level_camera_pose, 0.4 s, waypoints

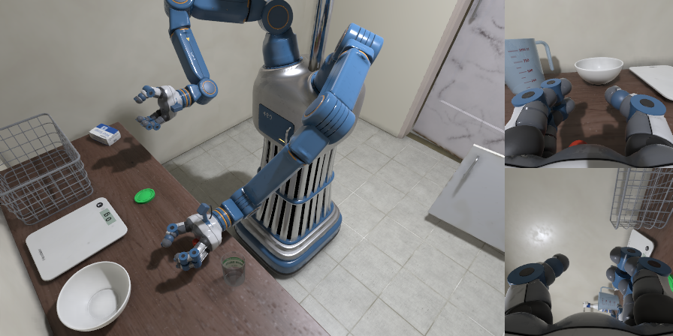R -314 523 754, -73 -12 -67, -9 99 -8, 50, tips 0 -37 116, 15 35 117, -15 35 117. L -176 663 380, -75 0 -66, -66 0 75, 40, tips 0 32 116, 15 -30 117, -15 -30 117. Camera 736, 1 71 70, 100 -1 0
R422631439427488433491599492050t500500500i500500500m500500500 L456666345425500434434500575040t500500500i500500500m500500500

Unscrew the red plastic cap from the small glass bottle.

R422631439427488433491599492049t500500501 L456666345425500434434500575006t500465496i498505506m500505506
